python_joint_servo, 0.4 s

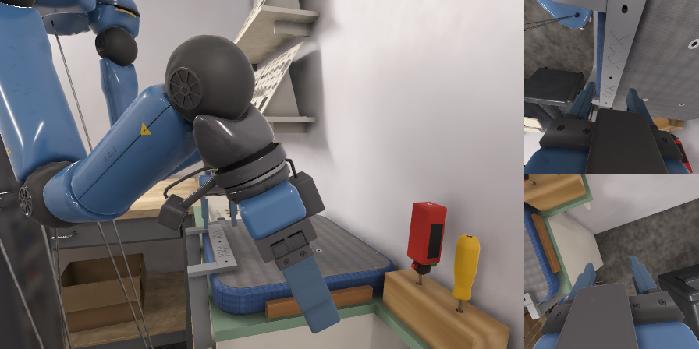R joints 34 21 102 16 -102 -34, 548 -459 200, 42 4 -91, 10 -99 0, 64. L joints -26 0 115 16 -100 133, 406 -12 116, 9 -35 -93, 98 22 1, 60. Torso joints 804. Base. Camera 491 -733 368, 3 98 -17, 100 -3 1
right.servo_j([0.594, 0.365, 1.773, 0.282, -1.785, -0.588])
right.gripper.move(0.064)
left.servo_j([-0.457, -0.001, 2.001, 0.278, -1.748, 2.328])
left.gripper.move(0.060)
torso.move(0.804)
base.move(0.000, 0.000, 0.000)

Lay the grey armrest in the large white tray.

left.servo_j([-0.465, -0.010, 1.995, 0.293, -1.718, 2.359])
